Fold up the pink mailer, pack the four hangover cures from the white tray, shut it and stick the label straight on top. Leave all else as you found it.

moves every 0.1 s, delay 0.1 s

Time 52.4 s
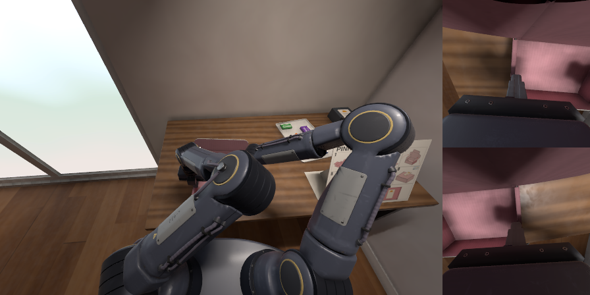C549 R526668335500600501600500496000e573554307 L471668338499600501600501496000e509565286 E500549

R501488499 L499489499
R500478499 L499479499
R499474498 L500474498
R499482498 L500481498
hold
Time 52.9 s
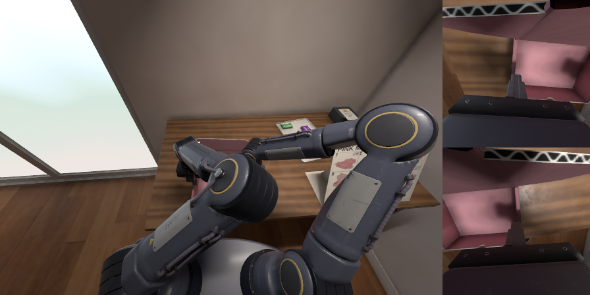C550 R527659334500600500600500496000e575549299 L471659336500600500600500496000e508561280 E500549

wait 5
L499500499
hold
hold
hold
R496494491 L488489489
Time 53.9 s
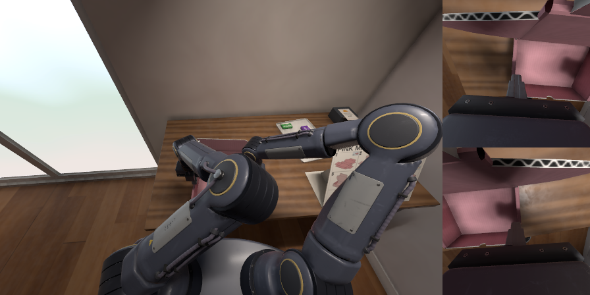C550 R527659334500600500600500496000e575549299 L471659336500600500600500496000e508561280 E500549

R492488483 L475478479
R488486474 L463476472
R486489471 L456483473
R485492470 L450489475500500500500
R485495470e495495493 L449492477e471482508
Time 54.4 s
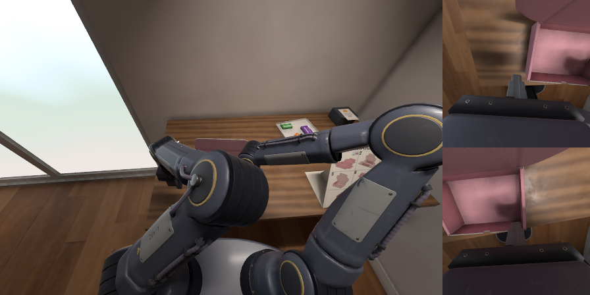C550 R522654324500600500600500496000e574545294 L455650326500600500600500496000e501553276 E500549

R486497472 L451494479
R488498476 L458494482
R493498486 L475497488
R497499494 L490499495
hold
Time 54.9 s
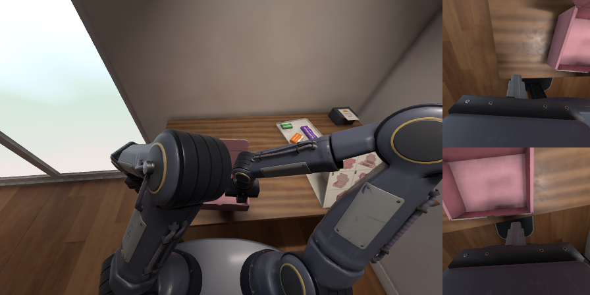C550 R517652313500600500600500496000e572543291 L436648318500600500600500496000e489545280 E500549

L500499500
hold
L499500500501501500500
L499502504502502500500
L498504510504503499500
L496505517506504499500e490499510
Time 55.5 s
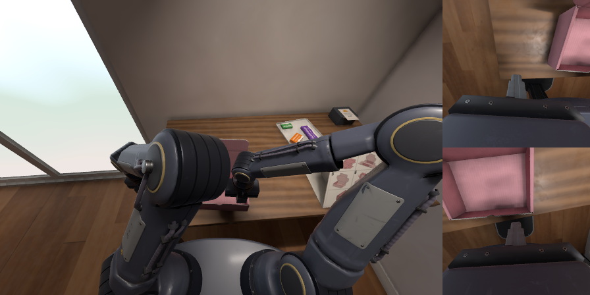C550 R517653313500600500600500496000e572543291 L435648318500600501600500495000e488545280 E500549

L494507522508506499500e487499513
L492508527510507499500e484499515
L489509532512507500500e478498517
L484508536514507502500e475498518
L480508539515506503500e470498518
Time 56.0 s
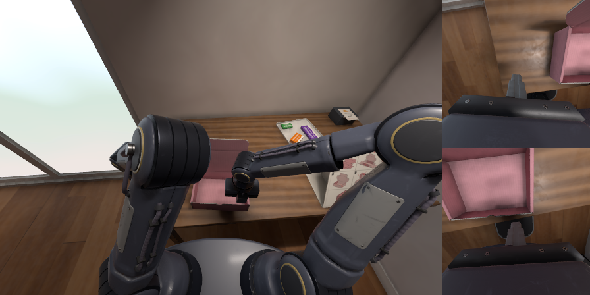C550 R517652313500600500600500496000e572543291 L432652331502599515599500485000e481544287 E500549

L475507538515505505500e467498517
L468505538516504507500e464499516
L461503535515502510500e461499514
L454502531514500512500e457499512
L449500524511497514500e456499508
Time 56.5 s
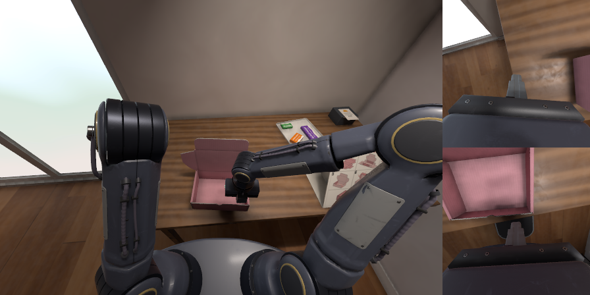C550 R517652313500600500600500496000e572543290 L416656352493590543596518479000e459544297 E500549

L443499516508494515500e455500504
L441499505503492515500e456501500
L440499494499490514500e455501496
L442499485495488512500e457500493
L447500475491488509500e460501489
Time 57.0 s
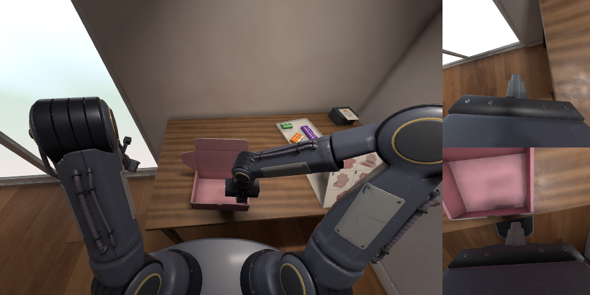C550 R517652313500600500600500496000e572543290 L389656357468582547591541491000e440544297 E500549

L453501468488489506500e463501486
L464502463486490501500e467501484
L473502462485492497500e471501483
L481502461484494494500e473501482
L490501464485497491500e477501482
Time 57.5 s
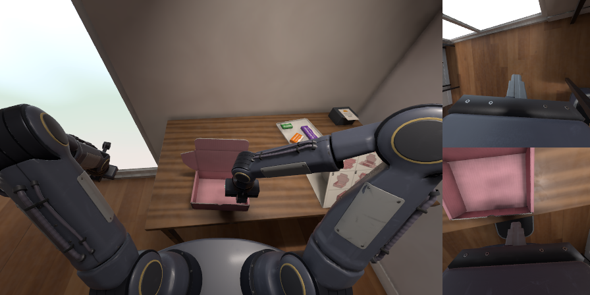C550 R517652313500600500600500496000e572543290 L366657339456588519589545498000e419544288 E500549

L497499468488499488500
L503498472490500486500
L507495477492502486500
L510493482494503485500
L512491486496504486500
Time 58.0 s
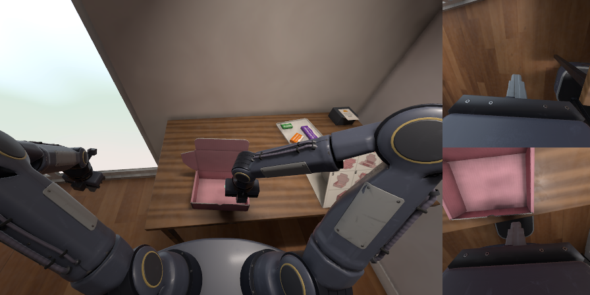C550 R517652313500600500600500496000e572543291 L366657326474597502596526492000e412544280 E500549

L512491490498504487500
L511491492500504489500
L509492494501504491500
L507493496501503493500
L505495498500502496500
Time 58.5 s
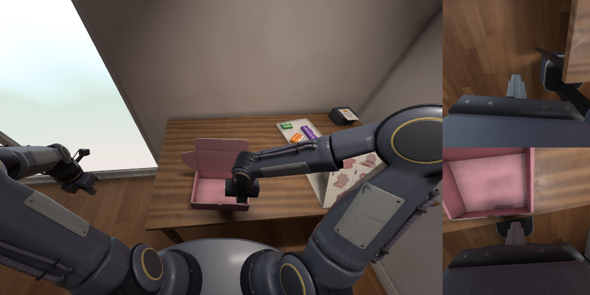C550 R517652313500600500600500496000e572543291 L371653321496600500599504484000e410543274 E500549

L503497499500501498500
hold
hold
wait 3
L502499499
hold
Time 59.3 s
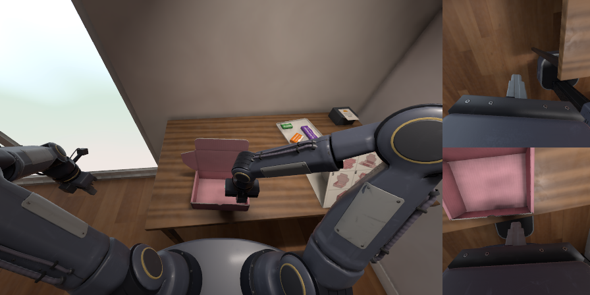C550 R517652313500600500600500496000e572543291 L372652321500600500598500483000e410543273 E500549

hold
hold
B501498501
B503491502
B506480505
R503500500500500500500 B509468508
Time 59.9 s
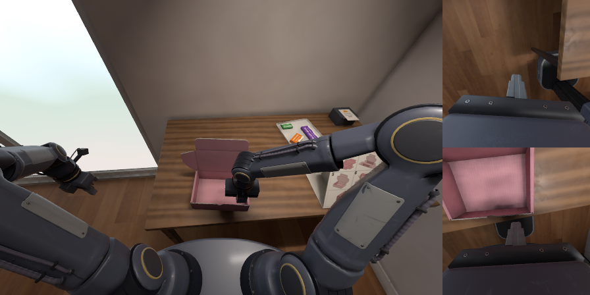C550 R517652313500600500600500496000e573543291 L373652321500600500598500483000e411543273 E500549

B512458510
L501498499 B515449512
B517443514
B518437516
B519434517
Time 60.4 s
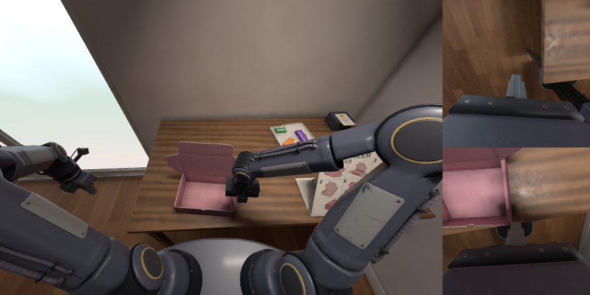C550 R517653313500600500600500496000e573543291 L373651321500600500598500483000e410543273 E500549

B520433517
B520435517
B519438516
R499499498 B517441515
B515449512
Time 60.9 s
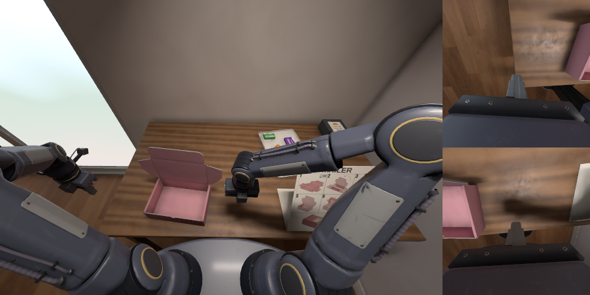C550 R517653313500600500600500496000e572543291 L372651321500600500598500483000e410543273 E500549

B512458510
B509468508
B506479506
B503491502
hold
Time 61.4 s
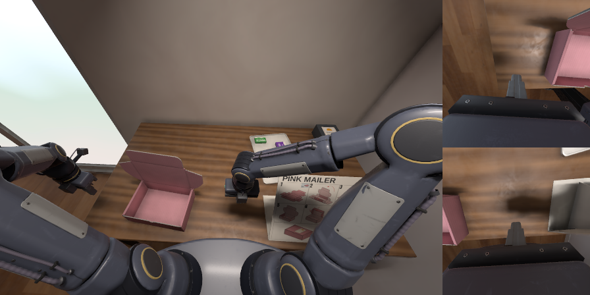C550 R517652313500600500600500496000e571543290 L372651321500600500598500483000e409543273 E500549

hold
hold
hold
E502500
E514500
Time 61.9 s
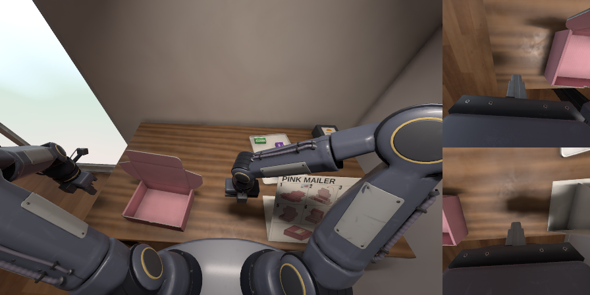C550 R517652313500600500600500496000e572543291 L372651321500600500598500483000e410543273 E500549

E534500
E548500
E544500
hold
hold
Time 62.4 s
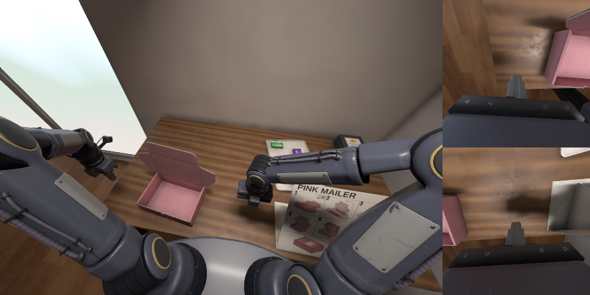C550 R529652309500600500598500481000e580543279 L388651339500600500595500468000e417543286 E509549

hold
hold
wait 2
R502499501
R507499511
R513500523500501500500
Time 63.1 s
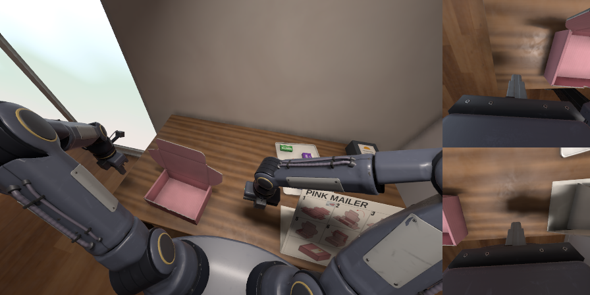C550 R533652308500600500597500476000e583543275 L393651344500600500593500464000e420543290 E511549

R518500531500506500500
R519500534500512500509
R519499535500517500500
R519500534501519500523
R521500534501520500500
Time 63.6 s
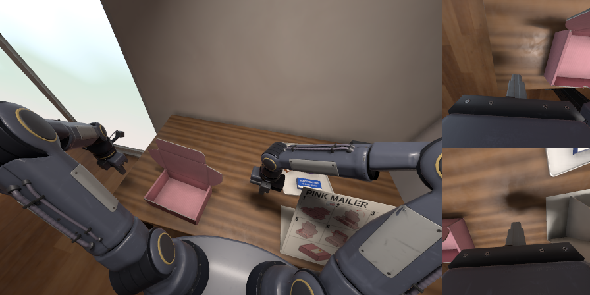C550 R541652324500600499593500463000e585546280 L393651344500600500593500464000e420543290 E511549

R523500533500519500536
R526501530500519500500
R529503526501519500522e508510509
R534505520501519500500
R537506514500519500515
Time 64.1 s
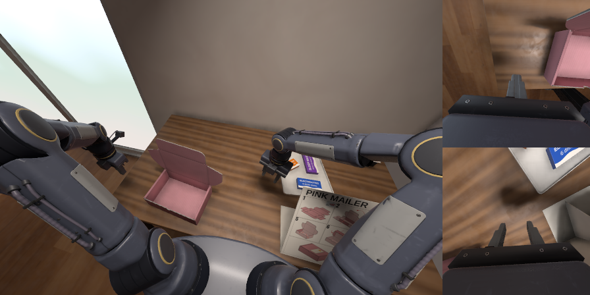C550 R553653340500600500574500433052e587550285 L393651344500600500593500464000e420543290 E511549

R539507508500520500500
R539508504501520499503
R540508501501519499500
R539508500500518500500
R540509500500519500500
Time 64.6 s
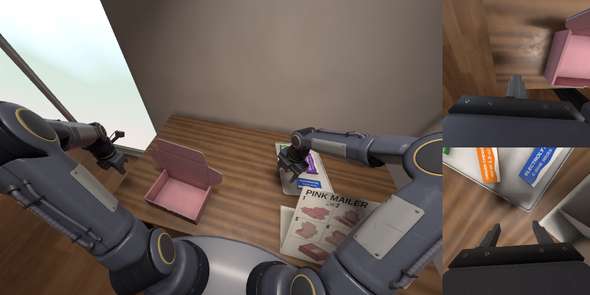C550 R573657345500600500547500412069e592552284 L393651344500600500593500464000e420543290 E511549

R540509501500520500500
R540509501500520500500
R540508501500519500500e513509500
R539508500501519500500
R538508500501519500500
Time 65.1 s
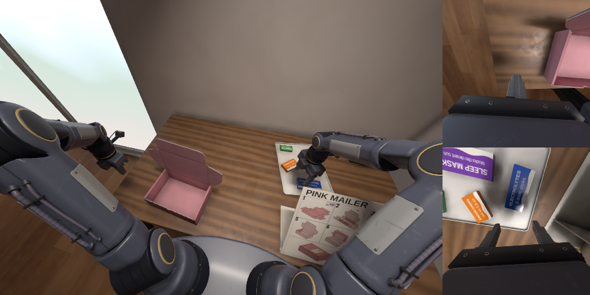C550 R595662346500600500511500401069e598556283 L393651344500600500593500464000e420543290 E511549

R533507500500519499500
R525505500500518499500
R514503499500512500500
R505501499
hold
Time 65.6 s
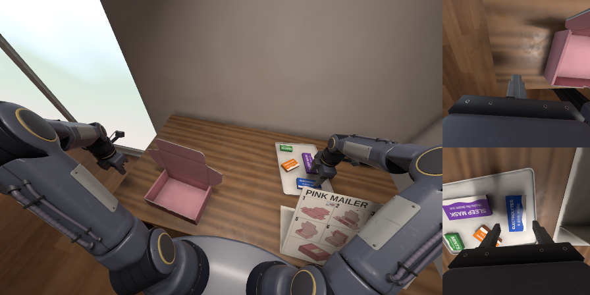C550 R608666346500600500483500401069e600559284 L393651344500600500593500464000e420543290 E511549

hold
R500512499500501500500
R501525498500502500500
R501533498500502500500
R501532498
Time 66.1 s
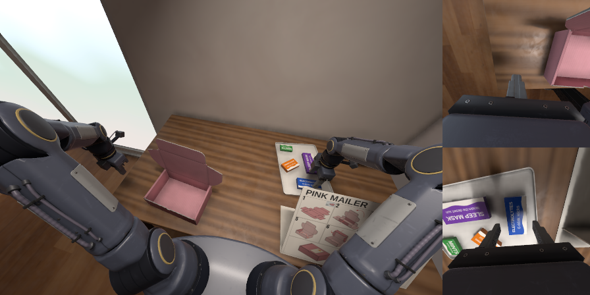C550 R608671346500600500482500402069e601561287 L393651344500600500593500464000e420543290 E511549

R500528499500501500500
R500521499
R500512500
hold
hold
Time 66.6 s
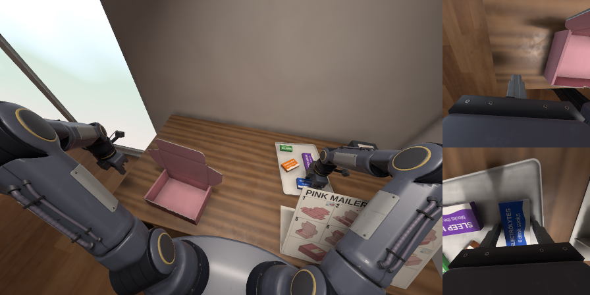C550 R608684346500600500480500402069e602568292 L393651344500600500593500464000e420543290 E511549

R500499499501500500497
hold
hold
hold
R500499499500500500497
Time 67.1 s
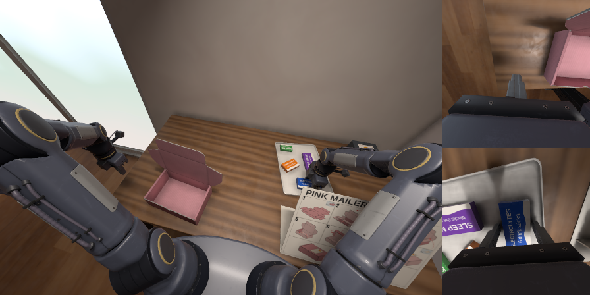C550 R608684346500600500480500402067e603568292 L393651344500600500593500464000e420543290 E511549

hold
R500499499500500500497
hold
R500500499500500500497
Re502502500
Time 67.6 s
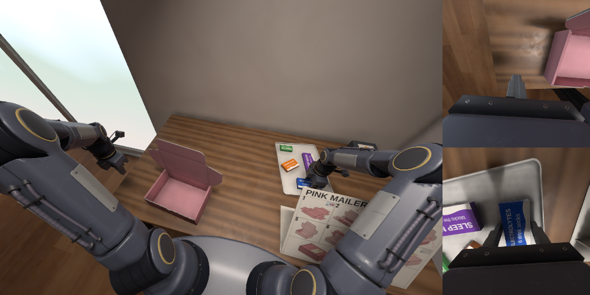C550 R608683346500600500480500402061e603568292 L393651344500600500593500464000e420543290 E511549

R500500499500500500497
R500499499
R500499499500500500497
hold
R500496499
R500482499
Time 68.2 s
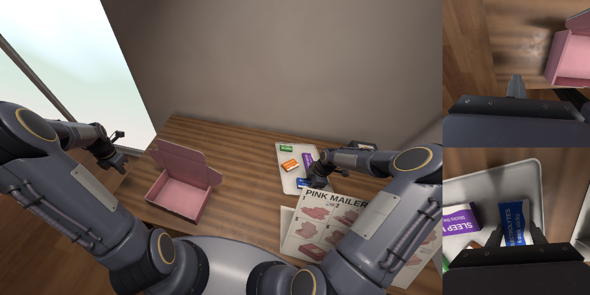C550 R608684346500600500480500402054e603568292 L393651344500600500593500464000e420543290 E511549

R499465499
R492452498
R482450496500499500500
R466460492500494500500e486475482
R454474489500488500500e486481486
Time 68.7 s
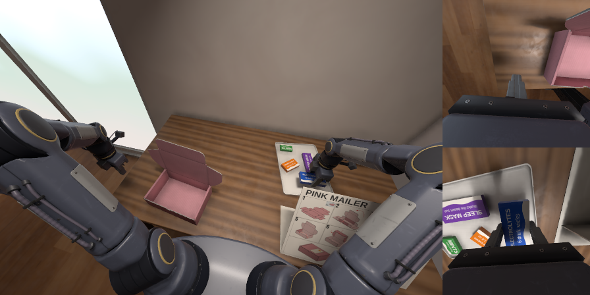C550 R605666345500600500481500402054e599558284 L393651344500600500593500464000e420543290 E511549

R446486488500485500500e485485493
R443493488500484500500e484489498
R443496487500484500500e484491501
R444496487499485500500e484493503
R443495486500485500500e484494504
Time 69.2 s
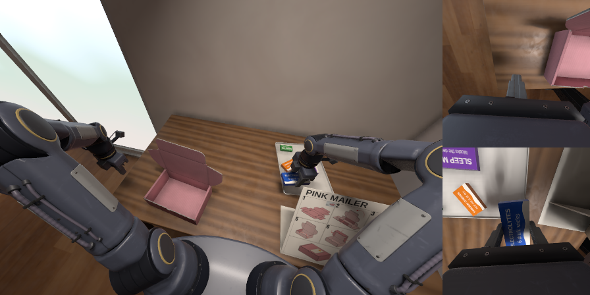C550 R579659339500600500505500400054e591550280 L393651344500600500593500464000e420543290 E511549

R443496486500484500500
R445497483500484501500
R445497479500484501500
R449498474500485500500
R451498470500484500500
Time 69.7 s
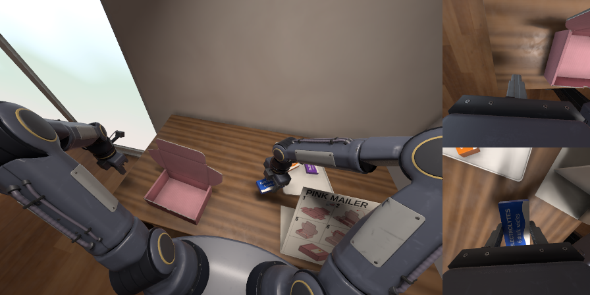C550 R550657332500600500533500406054e582546282 L393651344500600500593500464000e420543290 E511549

R453499466499484500500
R454499463499484501500
R455500464500485501500
R453500467500485501500e477500508
R449500477500485500500e472504516
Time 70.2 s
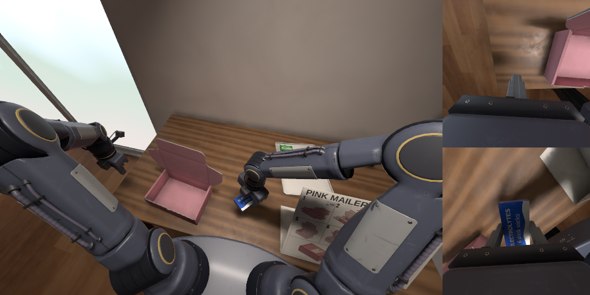C550 R525657315500600500558500418054e571543283 L393651344500600500593500464000e420543290 E511549

R446500489500485500500e468508521
R444500502500484501500
R446500512500484501500
R446500519500484500500
R447500521500485500500
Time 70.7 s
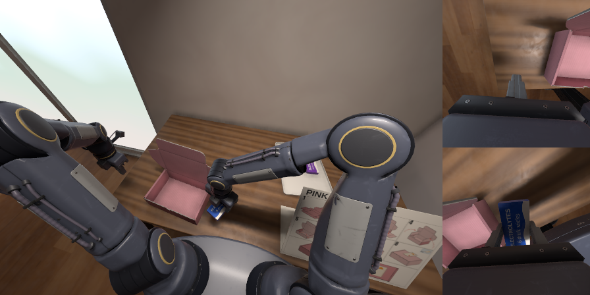C550 R497657311500600500578500438054e555548294 L393651344500600500593500464000e420543290 E511549

R446500522500484501500e464527524
R447500522500485501500e465528521
R448501522501488501500e462528517
R446500522501491500500e458529512
R448500522
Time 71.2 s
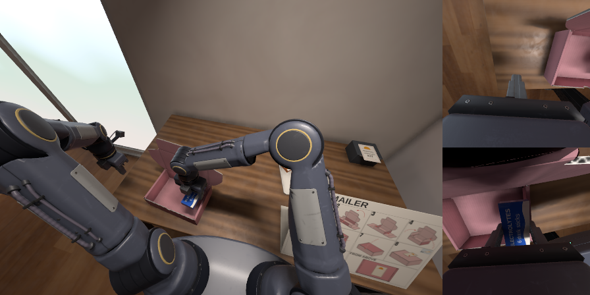C550 R469658323500600500592500460054e536561305 L393651344500600500593500464000e420543290 E511549

R449500521
R454500519
R463500515
R479500509
R492499503
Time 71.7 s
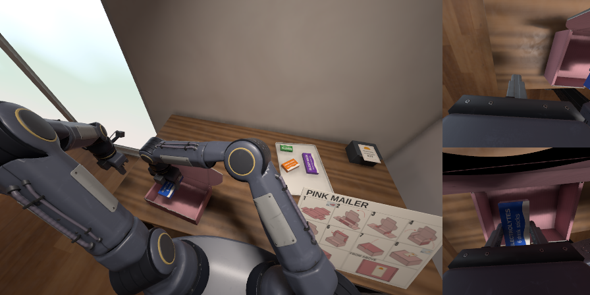C550 R445658333501600500593499464054e514576306 L393652344500600500593500464000e421543289 E511549

R501498500500500501500
hold
hold
hold
hold
hold
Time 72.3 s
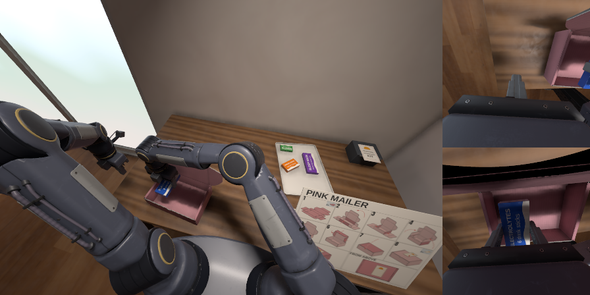C550 R443658334500600500593500464054e513578306 L393652344500600500593500464000e421543289 E511549

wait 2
R502516499
R503534498
R503546498e495523508
R501544498e494525508
R501540499
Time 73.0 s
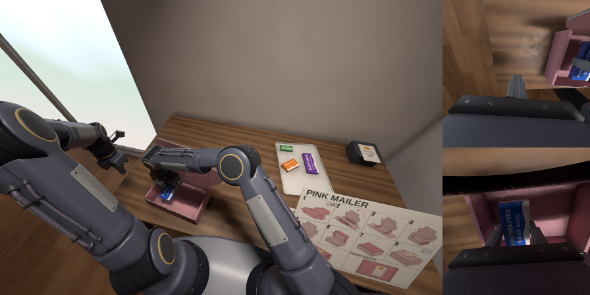C550 R443672334500600500593500464054e512583307 L393651344500600500593500464000e421543289 E511549

R501532499
R501518499
R500506499501500500510
hold
hold
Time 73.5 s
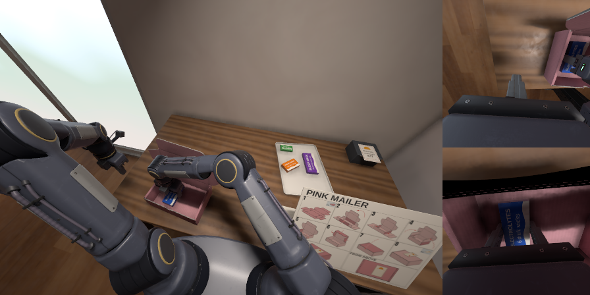C550 R443684334500600500593500464054e509590309 L393651344500600500593500464000e421543289 E511549

R501499499
hold
hold
R501496499
R501479499
R501460499
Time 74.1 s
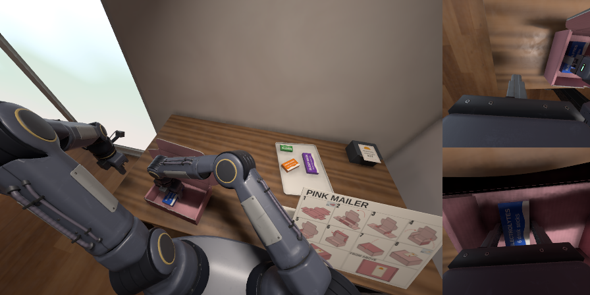C550 R443683334500600500593500464064e509590309 L393651344500600500593500464000e421543289 E511549

R505447497
R512448494e519469496
R526457488
R539471483500499500500
R548484479500498500500
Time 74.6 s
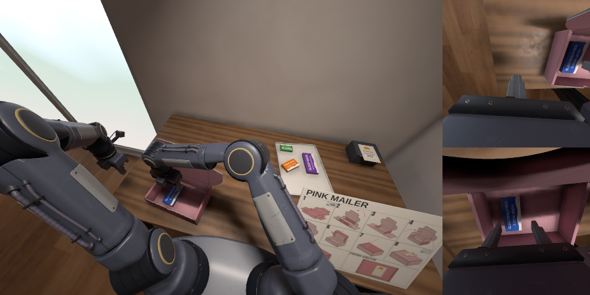C550 R451660331500600501593500464064e522571306 L393652344500600500593500464000e421543290 E511549

R551494478499498500500
R554499477499498500500e544475495
R554500477499498500503e543478493
R552500477500498500500e540480490
R552499477500498499500e539481487
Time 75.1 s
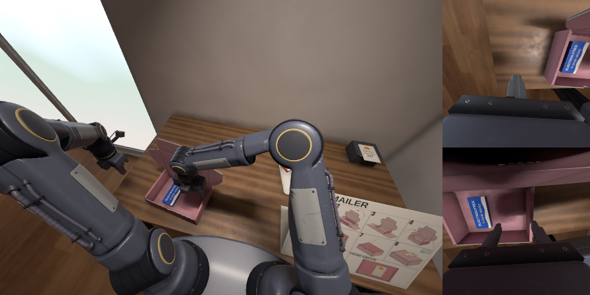C550 R474657321499600500594501467064e540559304 L393651344500600500593500464000e420543290 E511549

R552499476500498499500e538482485
R553499477
R553500480500498500500
R555500485
R553500497499498500500
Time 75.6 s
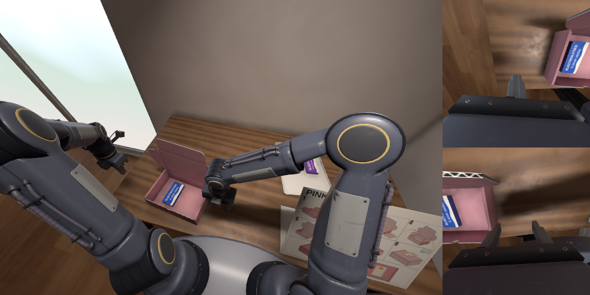C550 R503657309500600501596501471067e564548292 L393651344500600500593500464000e420543290 E511549

R554499510499498500504
R550499524
R545499533500498499500e530507496
R542500539500498499500e526511501
R539500540500498499506e522511503
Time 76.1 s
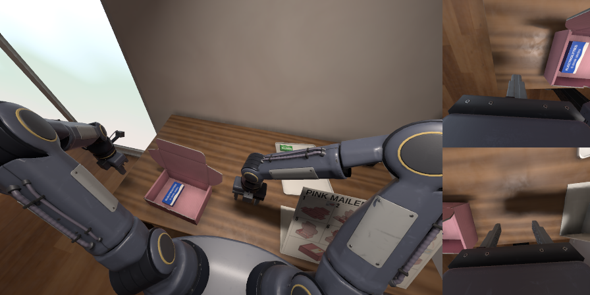C550 R526657317499600500596500473067e579548287 L393651344500600500593500464000e420543290 E511549

R539500540501498500500e519511503
R540500539501498500500e518512504
R542500537500498500500e518513504
R544501536e517514505
R546502533501498500500e517514504
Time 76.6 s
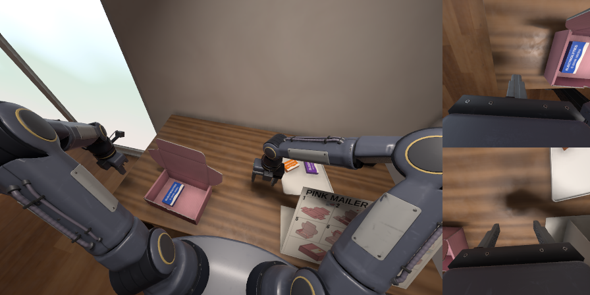C550 R547657338500600500597500477073e589554289 L393651344500600500593500464000e420543290 E511549

R547503530501498499500e517514504
R549504526501498499500
R549505525500498500500
R551506524500498500500
R550505524
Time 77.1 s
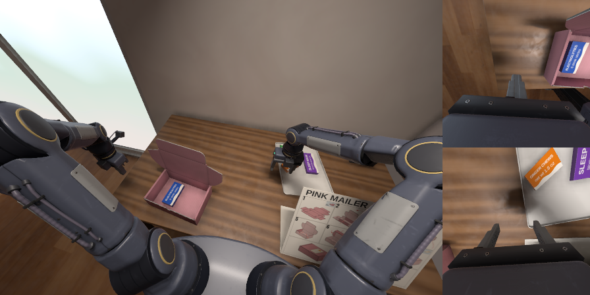C550 R571659353500600500598500480073e598562291 L393652344500600500593500464000e420543290 E511549

R551505524501498499500
R550505523
R550506524501498500500
R550505524500498500500
R550505524e509533514
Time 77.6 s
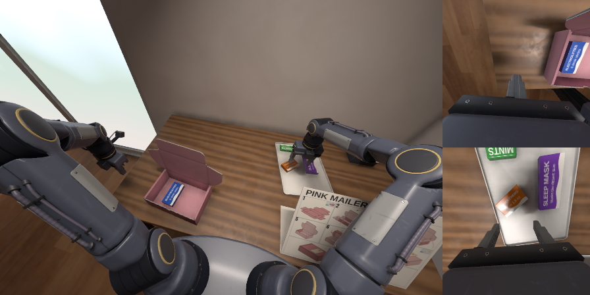C550 R597662366500600500599500484073e604572294 L393652344500600500593500464000e420543290 E511549

R548505523501498499500
R544505520
R536503517501498500500
R521501510500499500500
hold
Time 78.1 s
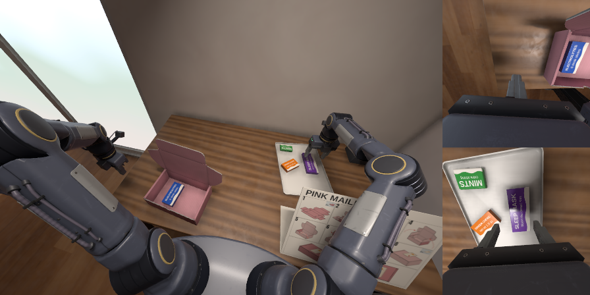C550 R620665377499600500599501487073e606588302 L393652344500600500593500464000e420543289 E511549

hold
R500499499
R500501499501500499500
R499512500504500499500
R498524501506500499500
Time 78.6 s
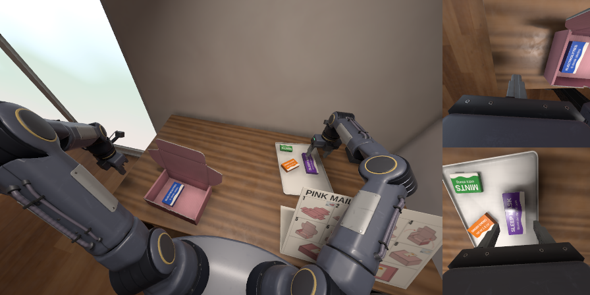C550 R622666378500600500599500487073e606590303 L393652344500600500593500464000e420543289 E511549

R499532500507499500500
R499532500507499500500
R500528499
R500521500
R500512500
